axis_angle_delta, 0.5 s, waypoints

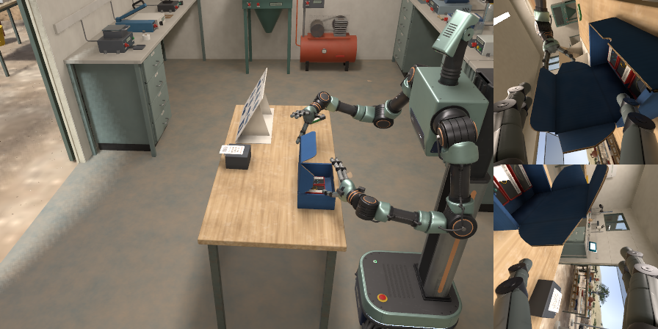R 590 -192 1015, 50 84 -20, 13 16 98, 126, tips 0 -76 145, 12 74 147, -12 74 147. L 450 94 953, 51 -86 -5, 20 18 -96, 126, tips 0 73 147, 12 -74 146, -12 -75 146. Base. Camera 604 1485 1955, 11 -82 -56, -99 -11 -4

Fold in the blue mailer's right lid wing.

right position: 0.4 3.8 -0.3; rotation: 0.36 0.88 -0.32 1.5; thumb: 0.0 0.0 0.0; index: 0.0 -0.1 0.0; middle: 0.0 0.0 0.0
left position: 0.2 0.1 -0.9; rotation: -0.48 0.87 -0.07 0.6; thumb: 0.0 1.9 -1.1; index: 0.0 -0.1 0.0; middle: 0.0 0.0 0.0
base: 0.0 0.0 0.0
